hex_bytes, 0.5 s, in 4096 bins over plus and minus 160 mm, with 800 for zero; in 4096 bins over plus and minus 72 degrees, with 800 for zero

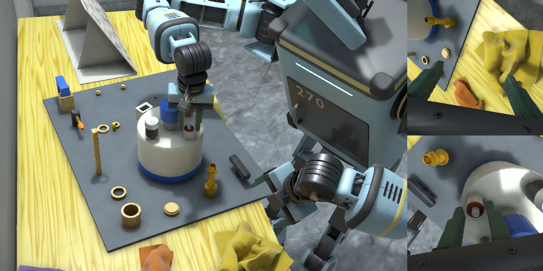R 16 905 1047, 0 100 1, -100 0 -4, 32. L 192 881 770, -32 85 41, 53 53 -67, 90. Base. Camera 1911, 4 67 74, 100 -6 0

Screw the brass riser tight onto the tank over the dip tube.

7FE801770800800800B5B8008008008008008002E9800800800
